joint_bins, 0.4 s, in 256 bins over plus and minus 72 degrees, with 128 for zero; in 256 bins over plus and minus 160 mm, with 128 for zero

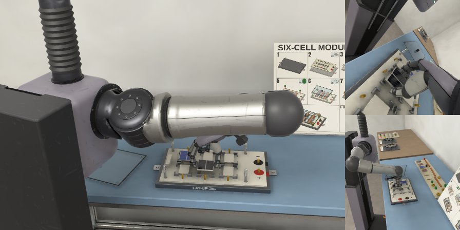R joints 126 76 33 119 129 61 90, 328 -190 46, -1 2 -100, -35 94 3, 41, tips 13 12 105, 20 65 105, 6 65 105, -8 35 51. Torso joints 793. Base. Camera -557 -611 694, 77 45 -45, 48 -87 -5

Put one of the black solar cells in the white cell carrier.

129 133 126 132 120 123 129 82 128 128 128 128 128 128 128 128 128 128 128 128 128 128 128 128
